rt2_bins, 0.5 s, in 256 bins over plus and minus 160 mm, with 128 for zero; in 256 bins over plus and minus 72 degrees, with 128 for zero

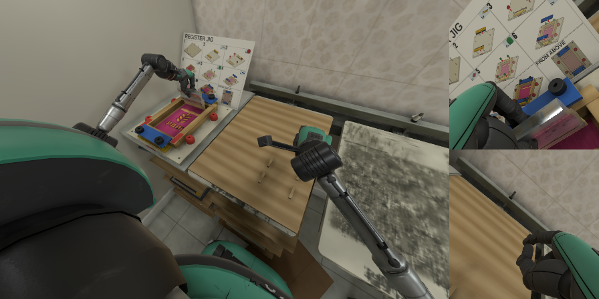R 484 50 897, 34 2 -94, 94 6 34, 0, tips 33 78 95, 29 110 122, 5 40 64, -10 38 58, -22 38 55. L 567 571 909, 14 8 -99, -99 -4 -15, 4, tips 15 -28 123, 23 -47 125, 5 -47 123, -10 -43 56, -22 -42 51. Base. Head 33 44. Camera 111 70 1277, 51 38 -77, 54 -84 -5

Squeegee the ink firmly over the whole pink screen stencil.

0 128 128 128 128 128 128 255 128 128 128 128 128 128 128 128 128 128 128 128 128 128 128 130 128 110 128 131 127 255 128 128 128 128 128 128 128 128 128 128 128 128 128 128 128 128 128 128 128 128
